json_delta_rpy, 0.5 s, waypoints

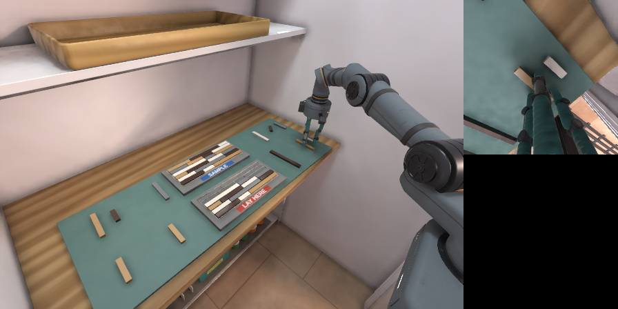R 601 -409 34, -1 -3 -100, -8 -100 3, 38. Camera 256 472 612, 54 -58 -61, -71 -70 4

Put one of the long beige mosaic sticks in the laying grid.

{"arm": {"position": {"x": 0.4, "y": 1.8, "z": -3.7}, "grip": 0.15}}
